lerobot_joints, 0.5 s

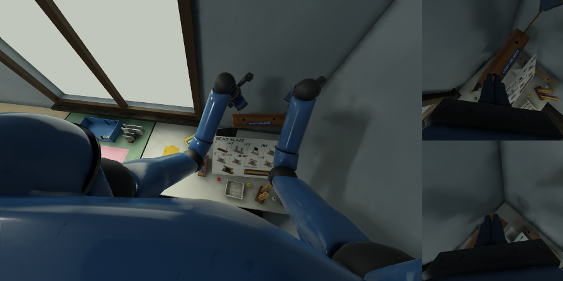R joints -5 33 104 -15 -101 -155, 683 -223 473, 58 -20 -79, -44 -89 -9, 6. L joints -16 29 112 12 -106 155, 609 14 471, 47 -35 -81, -72 -69 -12, 6. Torso joints 845. Base. Camera 98 17 974, 48 15 -87, 29 -96 0
{"right_j1.pos": -4.8, "right_j2.pos": 33.0, "right_j3.pos": 103.8, "right_j4.pos": -14.9, "right_j5.pos": -100.9, "right_j6.pos": -154.6, "right_grip.pos": 6, "left_j1.pos": -16.3, "left_j2.pos": 29.1, "left_j3.pos": 111.7, "left_j4.pos": 12.1, "left_j5.pos": -106.1, "left_j6.pos": 154.7, "left_grip.pos": 6, "t1.pos": 845.0, "forward.pos": 0.0, "left.pos": 0.0, "turn_left.pos": 0.0}

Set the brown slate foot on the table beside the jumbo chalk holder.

{"right_j1.pos": -4.7, "right_j2.pos": 32.9, "right_j3.pos": 104.0, "right_j4.pos": -14.6, "right_j5.pos": -100.9, "right_j6.pos": -154.6, "right_grip.pos": 0, "left_j1.pos": -16.3, "left_j2.pos": 28.9, "left_j3.pos": 112.0, "left_j4.pos": 12.1, "left_j5.pos": -105.9, "left_j6.pos": 154.8, "left_grip.pos": 0, "t1.pos": 845.1, "forward.pos": -75.3, "left.pos": 79.8, "turn_left.pos": 5.7}
